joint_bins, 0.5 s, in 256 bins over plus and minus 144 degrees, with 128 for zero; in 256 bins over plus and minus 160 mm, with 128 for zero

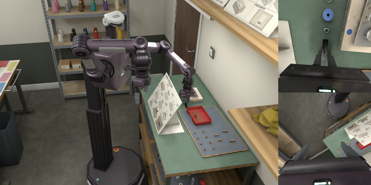R joints -1 146 17 104 -84 57 117, 396 -348 496, 0 0 -100, 0 100 0, 110. L joints 74 48 -102 71 -64 -3 52, 516 345 19, 0 0 -100, 88 47 0, 18. Torso joints 845. Base. Camera 792 -1378 1238, -31 78 -55, 93 36 -1

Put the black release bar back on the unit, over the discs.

128 128 128 128 128 128 128 255 128 128 128 128 128 128 128 0 128 128 128 128
